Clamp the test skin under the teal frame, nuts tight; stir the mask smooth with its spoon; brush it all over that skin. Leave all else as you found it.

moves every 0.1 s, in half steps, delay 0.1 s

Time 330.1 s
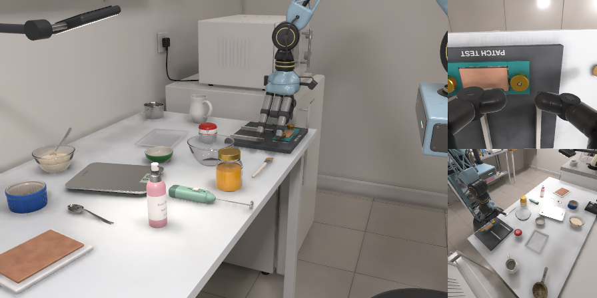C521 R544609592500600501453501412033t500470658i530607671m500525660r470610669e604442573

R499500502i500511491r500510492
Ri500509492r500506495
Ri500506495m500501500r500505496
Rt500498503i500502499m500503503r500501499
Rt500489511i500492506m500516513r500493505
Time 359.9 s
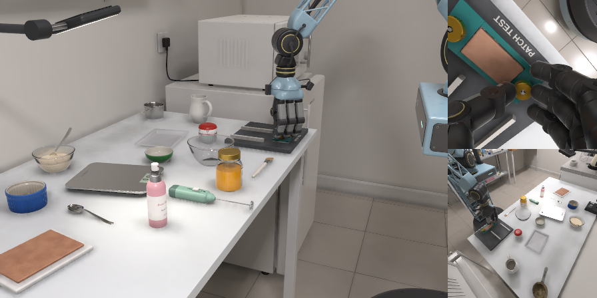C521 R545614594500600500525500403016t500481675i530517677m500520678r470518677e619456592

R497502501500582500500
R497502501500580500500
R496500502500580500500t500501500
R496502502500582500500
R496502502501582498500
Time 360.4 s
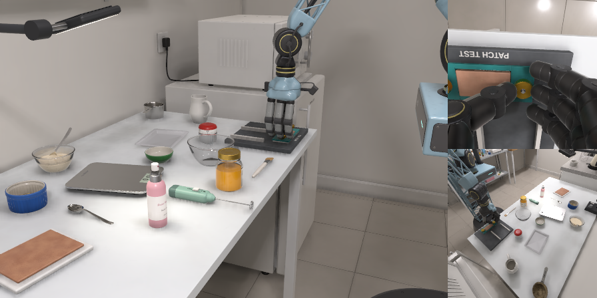C521 R544614593500600500453500412016t500481675i530517677m500521678r470517677e611450585

R498502503501580498500m500495499
R499502502500580500500
R501502503500582500500
R501502503500582500500e472490472
R499502502500578500500
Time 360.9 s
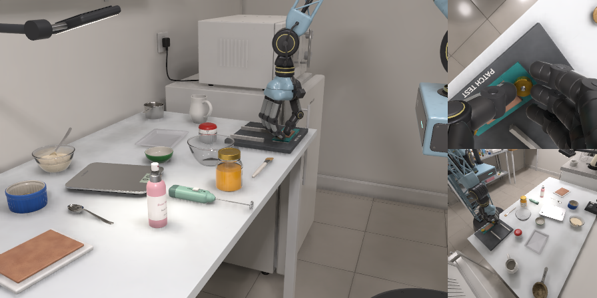C521 R544614594500600500408500461016t500481675i530517677m500520678r470517677e603446577

R500502500500568500500t500502500
R500502500501558498500
R501502498501550498500
R499502497500532500500i500499500e475494479
R499502497500514500500t500503499r500499500
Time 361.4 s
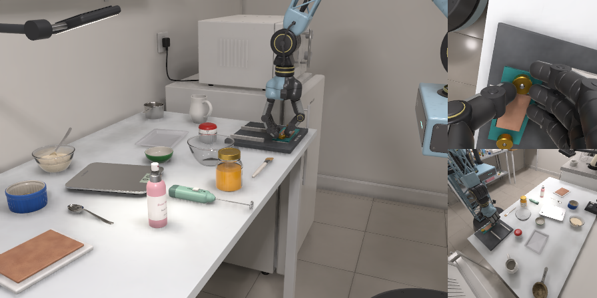C521 R544614594500600500402500520014t500481675i530517677m500518678r470517677e596444570

hold
Rm500497499
hold
R498502499t500501500m500499500
R500500500500500500500t500499500m500501500r500501500
R500496500i500501500
R499494497500496500500t500499500i500502500m500501500r500502500
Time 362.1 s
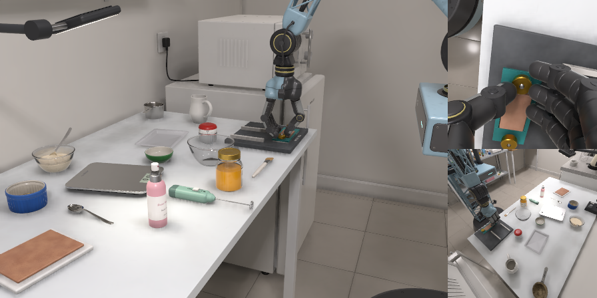C521 R544614594500600500404500527014t500481675i530516677m500518678r470516677e594443568

R499492497500470500500t500498500m500502500r500502500
R501490498500438500500t500496500i500505500m500504500r500505500
R500488500500420500500t500492501i500509501m500507500r500508501
R500488500500416500500t500491501i500510501m500508500r500509501
R500492500498416499500
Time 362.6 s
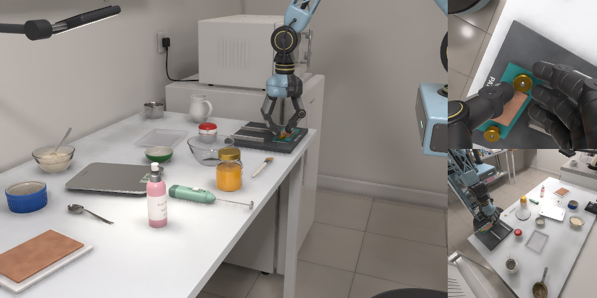C521 R544611594500600501401500490022t500477675i530521677m500522678r470521677e599443570

R501496498498416499500t500495500r500504500
R502498501500418500500i500502500
R502500501500418500500m500501500
R504500505500418500500r500501500
R506500510499418502500
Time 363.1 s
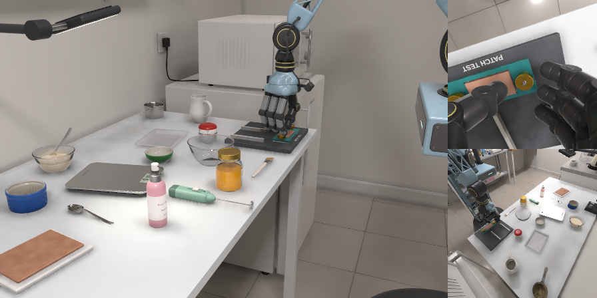C521 R544610594500600501430501429035t500470676i530528678m500528678r470528678e608445578

R508500514499418502500
R509500517500416500500
R510502519500416500500
R510502522500418500500
R512500523500418500500
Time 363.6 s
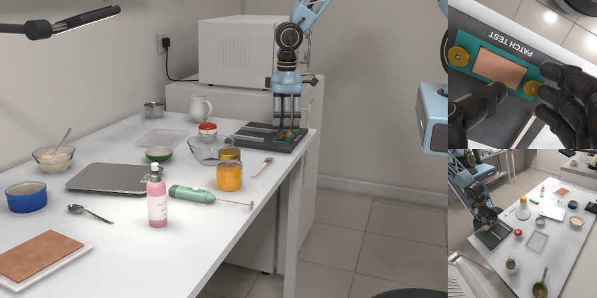C521 R546610598500600500507500400036t500469676i530528678m500529678r470528678e619451588

R511500525500418500500
R513500526500418500500
R513500529500416500500
R513500529500416500500e551540536
R513502529500418500500
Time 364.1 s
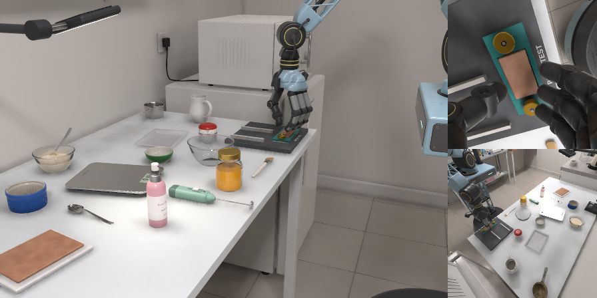C521 R549610605500600500574500433036t500469676i530529678m500529678r470528678e631459597

R514502527500418500500
R511500525500416500500
R511500525500416500500
R511500525500418500500
R510500522499418502500
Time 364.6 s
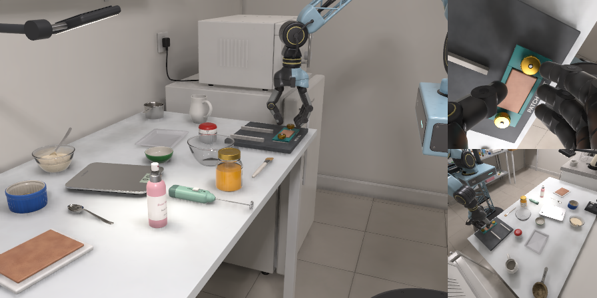C521 R552610612500600500600500503036t500469676i530529678m500529678r470528678e643469605

R508500518499416502500
R507500516500416500500
R506502513500418500500
R504500509500418500500
R503500506500416500500
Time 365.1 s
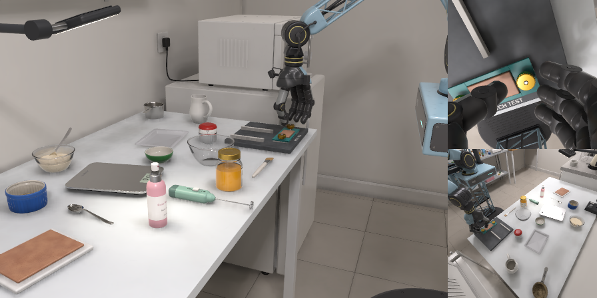C521 R555610617500600500570500571036t500469676i530529678m500529678r470529678e652478610

R498500503500416500500e521534515
R499502502500418500500
R500504500500418500500
R501504498500416500500
R498508499499416502500
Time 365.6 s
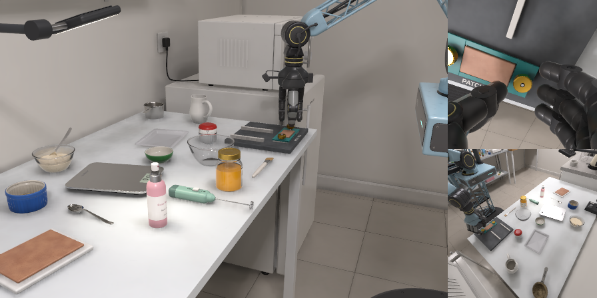C521 R555610618500600500502500600036t500469676i530529678m500529678r470529678e657486613

R498512499499418502500
R498512499500418500500
R498510499500416500500
R500510500500416500500e510534510
R500512500500420500500e510534510
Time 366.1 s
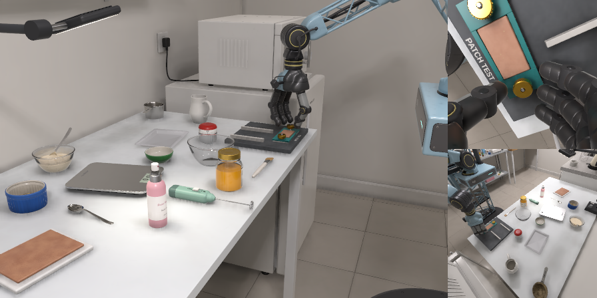C521 R555613618500600500432500573036t500469676i530529678m500529678r470529678e660494616

R501508498500446500500
R498504499500476500500
R500500500
hold
Rt500501500i500499500m500499500r500499500
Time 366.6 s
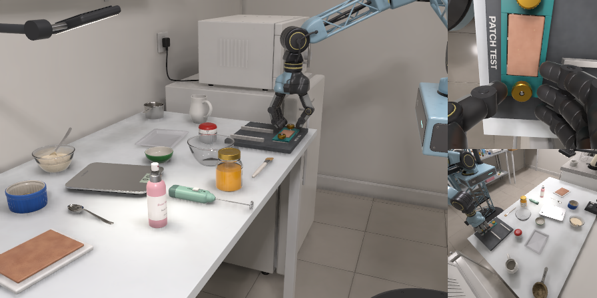C521 R555614618500600500408500540036t500469676i530529678m500529678r470529678e661499617

R502500501500502500500t500505500i500495500m500495500r500496500
R503502506t500508500i500492500m500492500r500493500
R503500506500502500500i500495500m500494500r500490500
Rt500505500i500495500m500495500r500496500
Rt500505500i500495500m500499500r500495500
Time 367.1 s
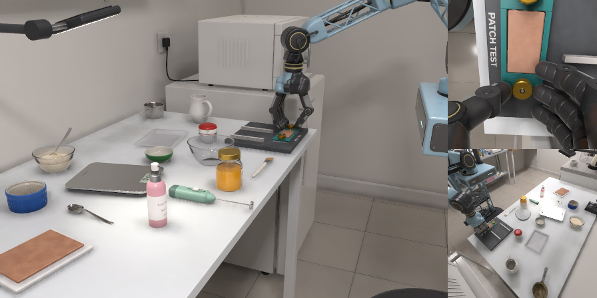C521 R555615619500600500409500541024t500475676i530522678m500523678r470522678e661499617

Rt500503498i500498499m500498499r500500499
Rt500508497i500496498m500495498r500498499
R500500500500498500500t500512495i500494497m500493497r500496498
Rm500493498
R500500500500500500500i500493498
R498500499500526500500i500492498
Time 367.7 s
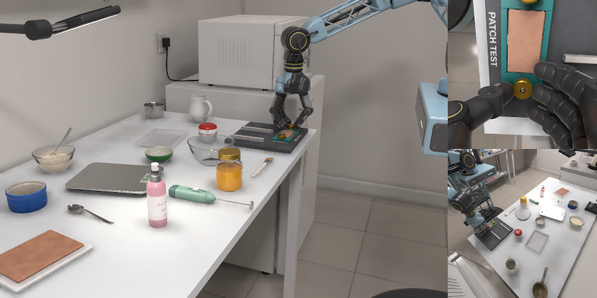C521 R555615619500600500409500541021t500478675i530522678m500521678r470517676e661499617

R500500500500558500500
R500498500501576498500i500494498m500493498r500499500
R499498502501582498500t500511496i500498499m500492498e491480495
R499500502500582500500i500499499
R499500502500582500500i500499500
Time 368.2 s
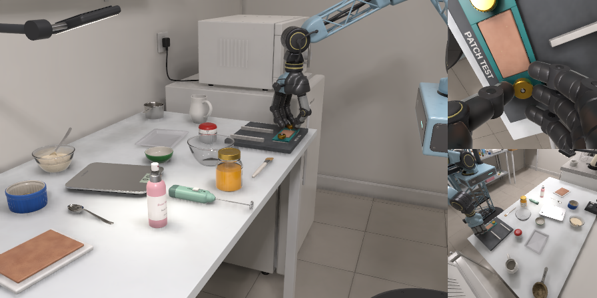C521 R555615619500600500433500574020t500478675i530515676m500522678r470515676e660495616

R496500502500582500500
R496500502502582501500e488478493
R498500503502584501500
R497500505500584500500
R497500505500582500500
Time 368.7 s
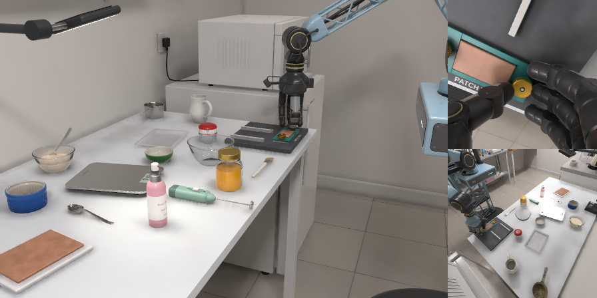C521 R556615618500600500509500600020t500478675i530514676m500521678r470515676e657489614

R499500506503582499500e484476491
R499500506503582499500
R499500506501584498500
R500500507500584500500
R502500508502582501500
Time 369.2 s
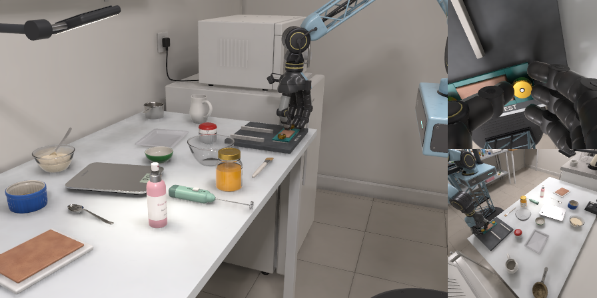C521 R555615618500600499574500567020t500478675i530514676m500521678r470515676e652482612

R502500508503582499500
R503502506501584498500e479474488
R504502505501584498500
R506502506501582498500
R505502503501582498500
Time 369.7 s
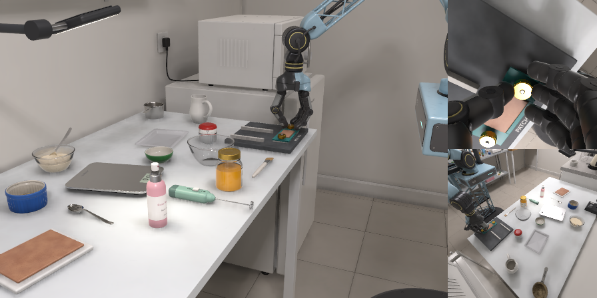C521 R555614618499600500600501499020t500478675i530514676m500521678r470515676e647475608

R505502503500582500500
R505500503500582500500m500492497
R506500501499584497500
R506502501499584497500t500510497m500491497e472476484
R504502500501582498500r500499500
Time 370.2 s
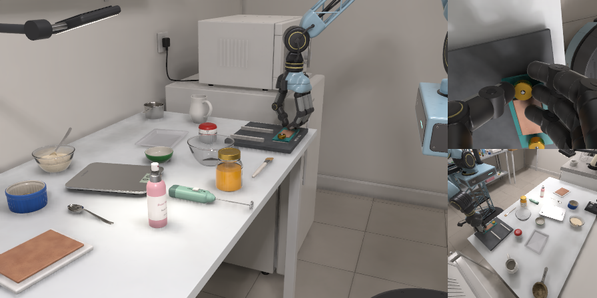C521 R555614619499600500573501431019t500479675i530514676m500522678r470515676e640467603

R504502500500582500500
R503502499498582499500m500490497
R504500500498582499500
R503502499501582498500
R503502499501582498500
